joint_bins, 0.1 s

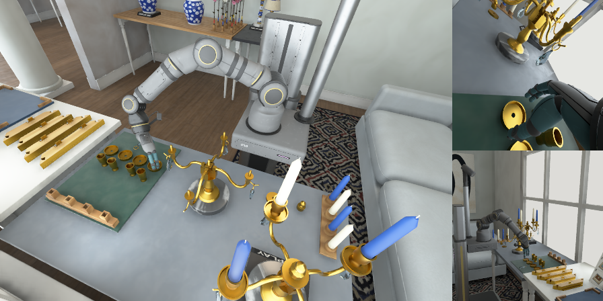R joints 71 57 13 75 27 65 -123, 350 -354 41, 0 1 -100, 71 70 1, 64, tips 13 1 105, 20 78 105, 5 77 105. Torso joints 526. Base. Camera 791 60 656, -69 -20 -70, -34 94 7

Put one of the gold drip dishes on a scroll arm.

128 132 128 127 128 126 127 201 128 128 128 128 128 128 128 128 128 128 128 128 128
